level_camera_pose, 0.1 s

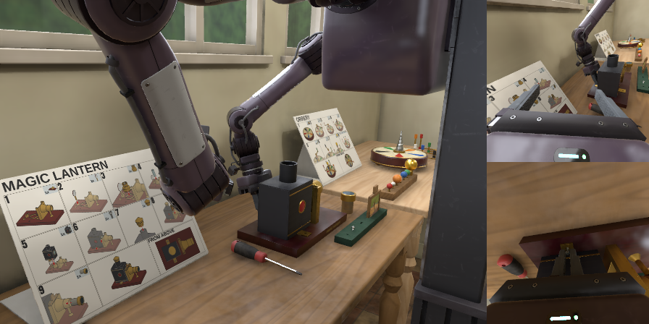R 69 441 1112, 27 93 -23, 65 0 76, 8. L -86 238 808, -1 19 98, 96 26 -4, 110. Base. Camera 1292, 0 25 97, 100 -2 0
R517610528527593477565500576008 L479560452499519598596526496110 B500500500

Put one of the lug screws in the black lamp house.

R517611528527593477565500576000 L479560452499520598596526496110
